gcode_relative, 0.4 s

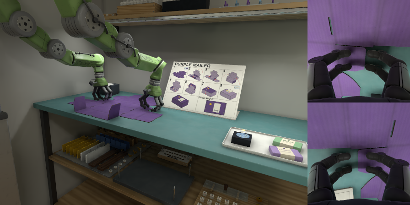R 611 -194 1, 0 16 -99, 0 99 16, 33, tips 18 -25 130, 18 24 130, -18 24 130, -18 -24 130. L 612 163 1, 0 -16 -99, 0 99 -16, 33, tips 18 25 130, 18 -24 131, -18 -24 131, -18 24 130. Base. Camera -308 -733 320, 84 47 -25, 50 -87 3

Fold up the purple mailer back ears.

T1 G91 G1 X0.4 Y9.8 Z-0.9 A0.0 B0.0 C0.0 S33.2
T2 G91 G1 X0.3 Y-15.5 Z-0.5 A0.0 B0.0 C0.0 S33.3
